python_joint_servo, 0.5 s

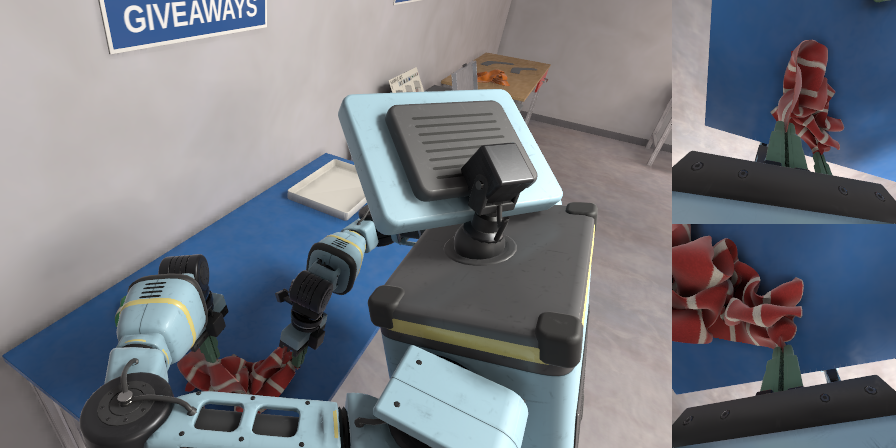R joints 86 16 -90 110 64 -86 96, 366 9 879, 7 8 -99, -4 -100 -9, 3. L joints 106 34 -94 93 98 -87 -112, 482 155 967, -16 -5 -99, 16 -99 2, 2. Torso joints 472. Base. Camera 19 555 1694, 38 -74 -56, -86 -50 8
right.servo_j([1.505, 0.285, -1.579, 1.921, 1.121, -1.509, 1.676])
right.gripper.move(0.003)
left.servo_j([1.851, 0.589, -1.649, 1.617, 1.705, -1.518, -1.962])
left.gripper.move(0.002)
torso.move(0.472)
base.move(0.000, 0.000, 0.000)

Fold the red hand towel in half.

right.servo_j([1.593, 0.434, -1.459, 2.034, 1.267, -1.526, 1.633])
right.gripper.move(0.000)
left.servo_j([1.898, 0.663, -1.598, 1.683, 1.746, -1.517, -1.719])
left.gripper.move(0.000)
